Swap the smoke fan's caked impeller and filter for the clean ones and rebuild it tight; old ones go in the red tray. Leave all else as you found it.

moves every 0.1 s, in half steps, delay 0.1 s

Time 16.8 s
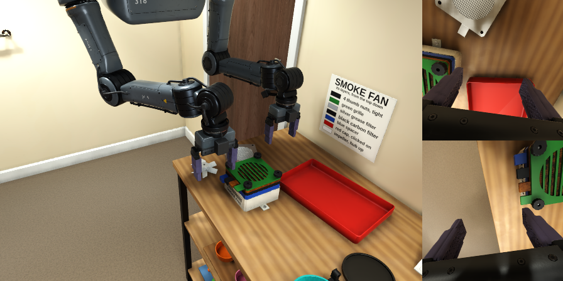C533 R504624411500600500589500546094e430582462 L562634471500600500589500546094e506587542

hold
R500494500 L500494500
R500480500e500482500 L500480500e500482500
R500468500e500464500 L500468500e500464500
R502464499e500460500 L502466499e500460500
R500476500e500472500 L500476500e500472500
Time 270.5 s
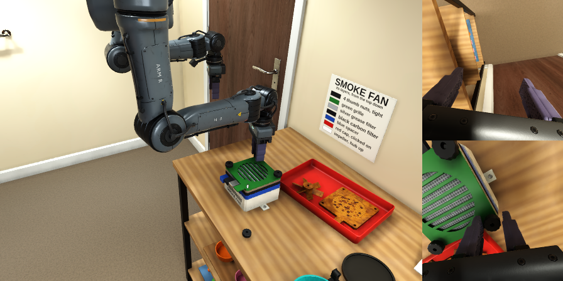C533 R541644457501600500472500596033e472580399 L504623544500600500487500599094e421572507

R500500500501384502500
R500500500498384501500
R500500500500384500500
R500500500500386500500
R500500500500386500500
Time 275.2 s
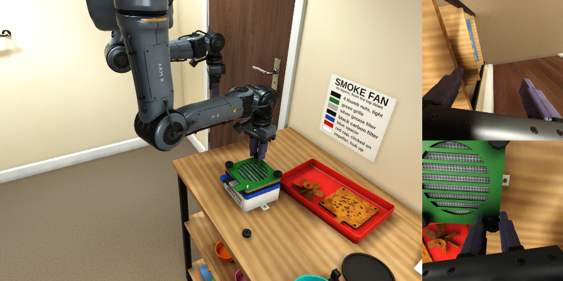C533 R541644457500600500437500578025e473580400 L504623544500600500487500599094e421571507

R504500503500542500500
R504500503500568500500
R504500503502594499500e512500521
R504500503501606497500
R505500502501610497500
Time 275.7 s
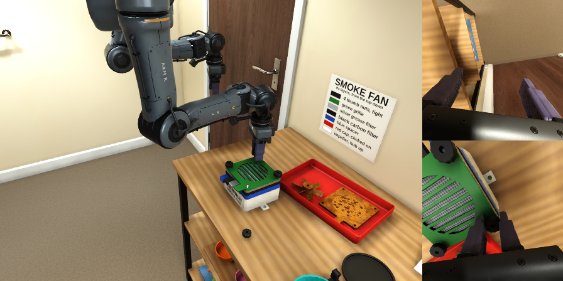C533 R541644457500600500486500599025e474580402 L504623544500600500487500599094e421572507

R504500500500610500500
R504500500500610500500
R504500500499610498500
R504500498499610498500e503496516
R502500499499610498500e497498504
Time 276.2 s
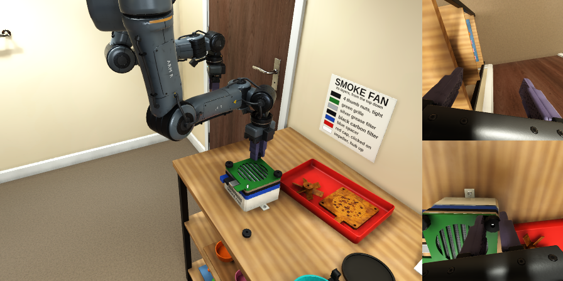C533 R541644457500600500584500554025e478580409 L504623545500600500487500599094e421572507

R502500499499606498500e499500498
R500500500500490500500e500500500
hold
hold
hold
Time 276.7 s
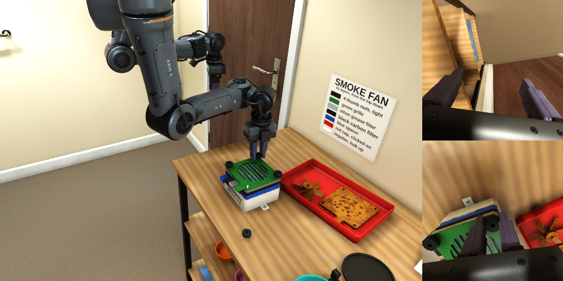C533 R541644457500600500595500530024e477579410 L504623544500600500487500599094e421571507

hold
R500500500500516500500
R500500500500528500500e500500500
R500500500500522500500
hold
hold
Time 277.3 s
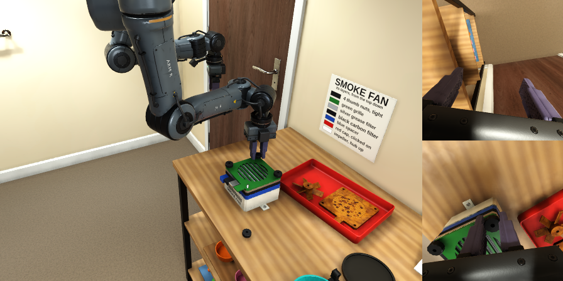C533 R541644457500600500598500518024e477579410 L504623544500600500487500599094e421571507

R500500500500530500500e500500500
R500500500500556500500e499500503
R500500500500558500500e498500501
R500500500500548500512
R500500500500530500500e499502498
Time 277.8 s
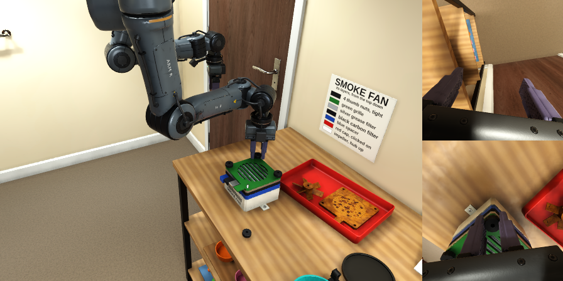C533 R541644457500600500600500492024e477579410 L504623544500600500487500599094e421571507

R500500500
hold
hold
hold
hold
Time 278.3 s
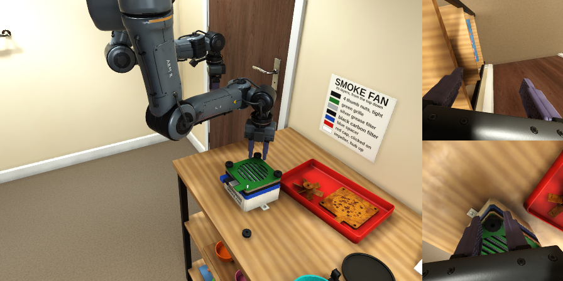C533 R541644457500600500597500475036e477579409 L504623544500600500487500599094e421571507

hold
R500480500500476500500
R500462496500448500500
R498466477500426500500
R490478456501410502500
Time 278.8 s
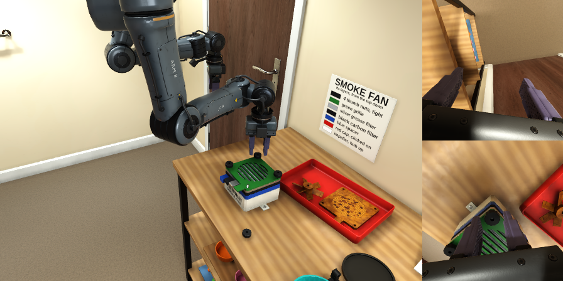C533 R541639456500600500600500501036e481580403 L504623544500600500487500599094e421571507

R481490427501404502500
R479498404500404500500
R476500394500406500500
R476500394500404500500
R477500396500404500500
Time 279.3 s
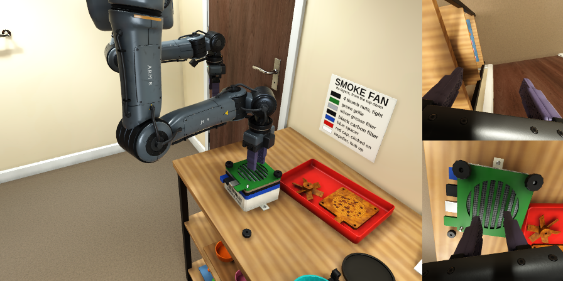C533 R536637433500600500561500579036e466579387 L504623544500600500487500599094e421571507

R479504395500404500500
R478516393500404500500
R478532393499404498500
R480558401497404499500
R481580414498406501500
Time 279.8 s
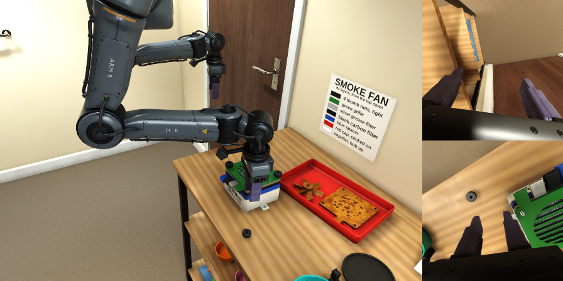C533 R530642404500600500474500597036e442575394 L504623544500600500487500599094e421571507

R490574445500420500500
R495554476499440498500
R498530492499466498500
hold
hold
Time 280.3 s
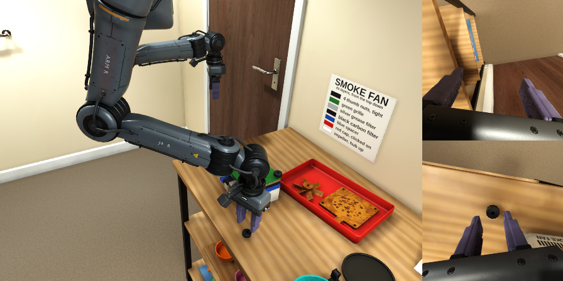C533 R527657393500600500427500568036e441574401 L504623544500600500487500599094e421571507

hold
R500516500
R500532500
R500542500
R500542500
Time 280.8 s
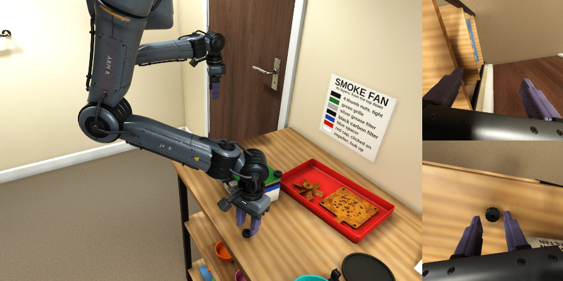C533 R527661393500600500427500568036e442575400 L504623544500600500487500599094e421571507

R500530500
R500516500
hold
hold
hold
R500500500501500502464
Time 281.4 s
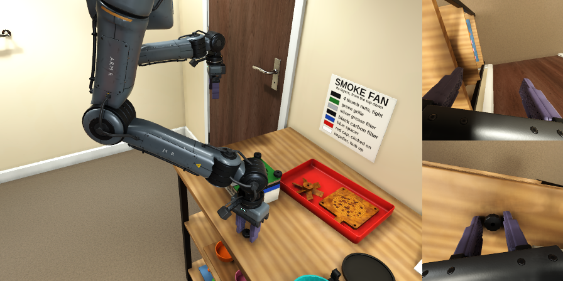C533 R527667393500600500427500568036e444576399 L504623544500600500487500599094e421571507

hold
hold
hold
hold
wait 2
R500488500500472500500
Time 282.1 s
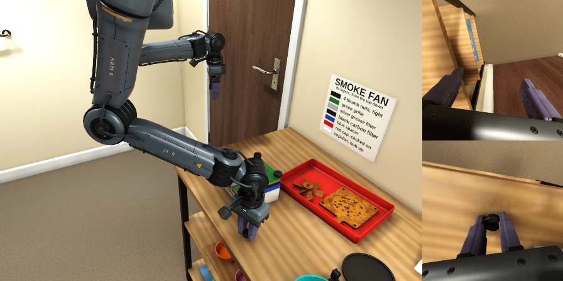C533 R527667393500600500427499568024e444576400 L504623544500600500487500599094e421571507

R500476500500440500500
R502460499500414500500
R501448502500398500500e490496478
R499442507500390500500e493496490
R500442518503390501500
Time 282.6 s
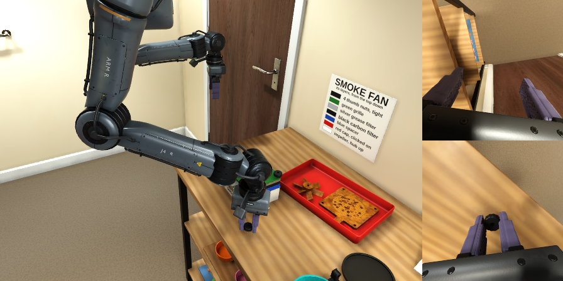C533 R527658393500600500401500514024e442575393 L504623544500600500487500599094e421572507

R503442534501390502500
R505442553500388500500
R504450564500388500500
R502462570501390502500
R504478569501390502500
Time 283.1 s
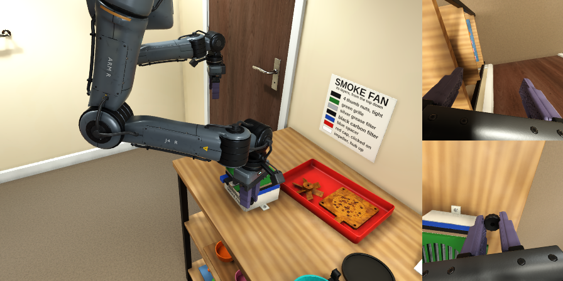C533 R528643404500600499440500420024e445576396 L504623544500600500487500599094e421571507

R505490562503392501500
R503498547501408502500e520506510
R502502532501430502500e508502498
R500502513500462500500e503500496
R500500504502488499500e499500498
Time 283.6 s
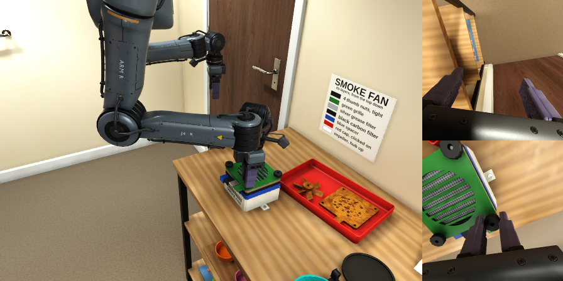C533 R529640419499600500527500404024e451578401 L504623544500600500487500599094e421571507

hold
hold
R499506498500490500500
R499510498500474500500
R499512498500450500500
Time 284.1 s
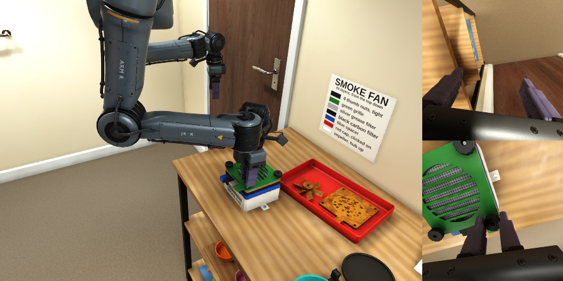C533 R529640419500600500535500406024e451578400 L504623544500600500487500599094e421571507

R500510500500434500500e510502475
R500506500500454500500e503500483
hold
hold
hold
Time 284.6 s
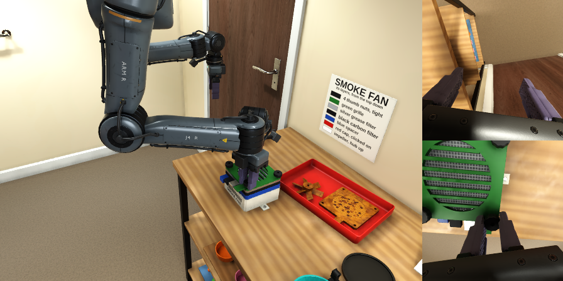C533 R528642419500600500568500426024e453578395 L504623544500600500487500599094e421571507

R500504500500550500500
R501506502500598500500
R501504502500614500500
R501502502500614500500
R501502502499616498500
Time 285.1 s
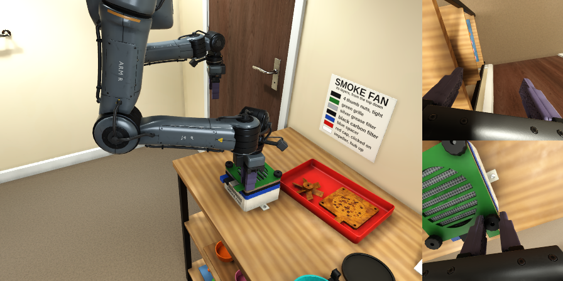C533 R529643419499600500516500401024e450577393 L504623544500600500487500599094e421571507

R501502502499618498500
R501502502500618500500
R501502502500616500500
R501502502500616500500
R501502502500616500500
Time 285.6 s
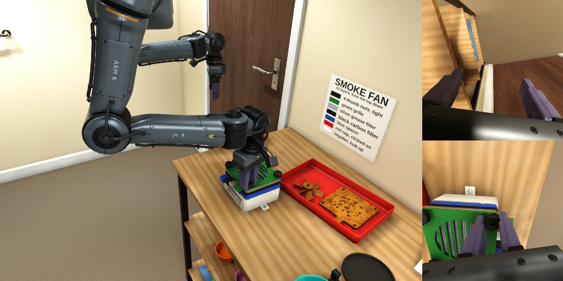C533 R529643420500600500419500442024e445576390 L504623544500600500487500599094e421571507

R501502502500616500500
R503502501500616500500
R503502501500616500500
R503502501500616500500
R502502499501616502500
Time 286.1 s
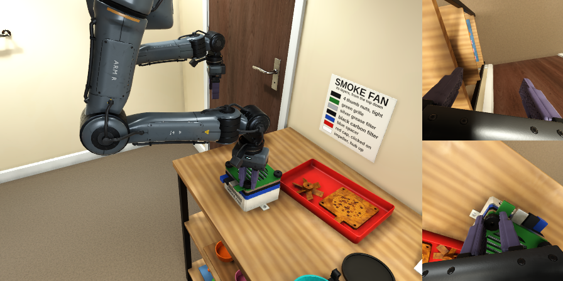C533 R529643420500600500412500547024e445575389 L504623544500600500487500599094e421571507

R502502499501616502500
R502502499500616500500
R502502499500618500500
R502502499500616500500
R500502500500616500500e520508510
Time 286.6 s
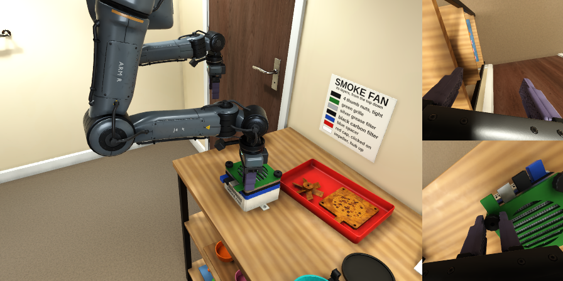C533 R529643419500600500503500600024e447576389 L504623544500600500487500599094e421571507

R500502500500618500500
R499502498500618500500
R499502498500616500500
R499502498500616500500
R499502498500616500500e508502507
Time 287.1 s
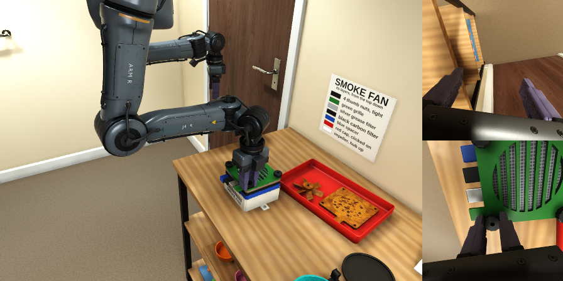C533 R529643419500600500591500542024e453578391 L504623545500600500487500599094e421571507

R500502500500616500500e497500499
R498502501500616500500e500498500
R498502501500616500500e501498502
R498502501500616500500e500496500
R498502501500616500510e500498500
